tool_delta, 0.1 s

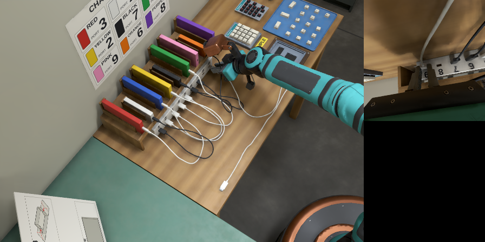R 54 1161 868, -62 66 43, -57 0 -82, 15. Camera 1199, -6 87 49, 100 6 0

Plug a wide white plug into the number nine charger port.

R497500505500500500485
